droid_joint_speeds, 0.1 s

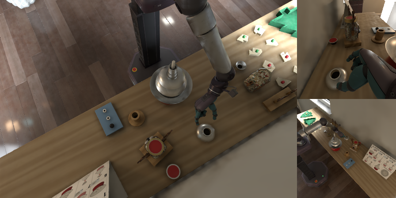R joints 9 76 22 71 78 -60 8, 716 -97 927, 63 -13 -76, -20 -98 0, 48, tips 16 4 124, 15 89 126, 6 44 74, -10 40 66, -22 39 60. Torso joints 851. Base. Camera 769 -374 1776, -32 10 -94, 48 88 -7

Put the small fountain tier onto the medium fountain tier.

[-0.02, 0.21, -0.02, -0.31, 0.00, 0.05, -0.11, 0.55, 0.000, 0.049, 0.000, 0.000, -0.042, 0.000, 0.000, 0.000, 0.000, 0.000, 0.000, 0.000, 0.000, 0.000, 0.000, -0.001, 0.000, 0.000, 0.00]
